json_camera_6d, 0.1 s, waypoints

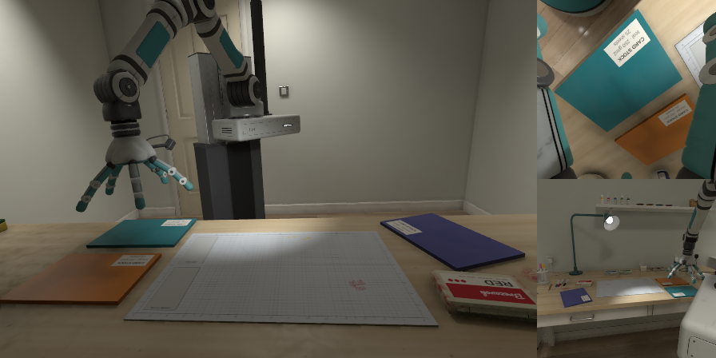R -307 47 656, 10 97 22, -17 23 -96, 158, tips 0 -117 127, 111 -36 130, 69 96 129, -69 96 129, -111 -36 130. Camera 285, -6 -97 -25
{"arm": {"position": [-0.307, 0.047, 0.656], "rotation": [0.981, -0.058, -0.184, -0.166, 0.234, -0.958], "gripper": 0.158, "thumb": [0.000, -0.117, 0.127], "index": [0.111, -0.036, 0.130], "middle": [0.069, 0.096, 0.129], "ring": [-0.069, 0.096, 0.129], "little": [-0.111, -0.036, 0.130]}}

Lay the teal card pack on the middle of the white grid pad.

{"arm": {"position": [-0.309, 0.056, 0.655], "rotation": [0.993, -0.035, -0.116, -0.104, 0.251, -0.962], "gripper": 0.158, "thumb": [0.000, -0.118, 0.127], "index": [0.112, -0.037, 0.128], "middle": [0.069, 0.096, 0.128], "ring": [-0.069, 0.096, 0.128], "little": [-0.112, -0.037, 0.128]}}
